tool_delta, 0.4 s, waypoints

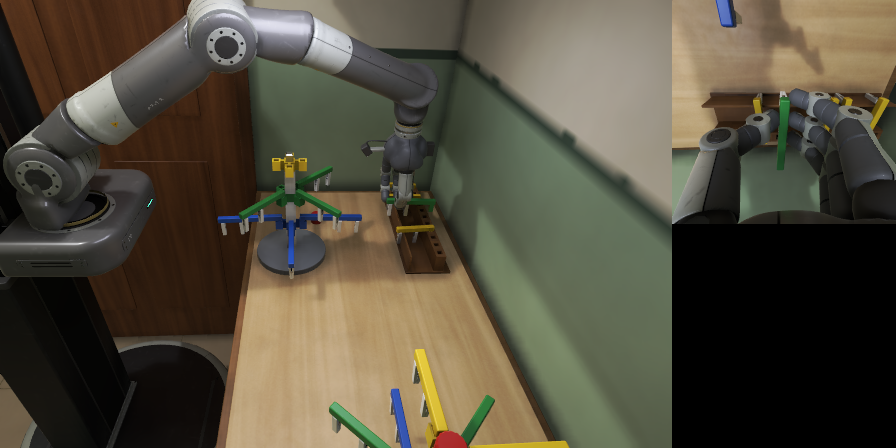R 179 537 877, 2 100 6, -4 -6 100, 7, tips 0 -16 175, 30 14 178, 0 14 178, -30 14 178. Base. Camera 675, 2 58 81, 100 -4 0

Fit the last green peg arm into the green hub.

R524532481500500500493t500521490i500488495m500488495r500488496 B500500500
